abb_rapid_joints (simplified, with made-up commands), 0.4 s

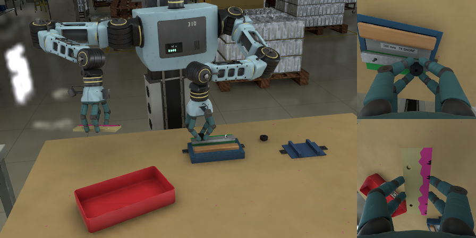R joints 76 109 -83 141 75 -74 -113, 333 -390 910, 23 -9 -97, -81 53 -24, 44, tips 18 -30 131, 19 30 131, -19 30 131, -19 -30 131. L joints 65 6 -79 89 65 -97 166, 408 -54 845, 0 0 -100, -5 -100 0, 7, tips 18 11 131, 19 -12 131, -19 -13 131, -19 12 131. Torso joints 662. Base. Camera 1438 -458 1412, -87 28 -42, 32 94 -5
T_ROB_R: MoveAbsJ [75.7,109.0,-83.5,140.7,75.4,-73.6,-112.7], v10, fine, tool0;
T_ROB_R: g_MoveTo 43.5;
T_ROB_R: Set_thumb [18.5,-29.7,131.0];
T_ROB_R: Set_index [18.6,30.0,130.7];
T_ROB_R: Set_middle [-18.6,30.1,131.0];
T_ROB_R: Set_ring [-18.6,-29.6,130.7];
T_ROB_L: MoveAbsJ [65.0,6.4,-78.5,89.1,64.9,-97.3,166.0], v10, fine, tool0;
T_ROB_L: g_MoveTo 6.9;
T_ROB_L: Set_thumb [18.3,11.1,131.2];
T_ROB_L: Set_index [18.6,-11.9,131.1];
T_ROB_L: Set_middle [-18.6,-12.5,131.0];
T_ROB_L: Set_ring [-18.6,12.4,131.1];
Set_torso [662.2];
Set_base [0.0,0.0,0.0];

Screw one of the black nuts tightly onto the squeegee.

T_ROB_R: MoveAbsJ [75.7,108.9,-83.5,140.7,75.4,-73.7,-112.7], v10, fine, tool0;
T_ROB_R: g_MoveTo 28.9;
T_ROB_R: Set_thumb [18.5,-16.4,128.5];
T_ROB_R: Set_index [18.6,6.3,123.7];
T_ROB_R: Set_middle [-18.6,6.3,124.3];
T_ROB_R: Set_ring [-18.6,-7.1,124.3];
T_ROB_L: MoveAbsJ [66.0,6.6,-79.6,89.2,66.0,-96.4,153.3], v20, fine, tool0;
T_ROB_L: g_MoveTo 0.0;
T_ROB_L: Set_thumb [18.2,7.3,131.3];
T_ROB_L: Set_index [18.6,-4.3,131.1];
T_ROB_L: Set_middle [-18.6,-13.0,131.2];
T_ROB_L: Set_ring [-18.6,5.8,131.3];
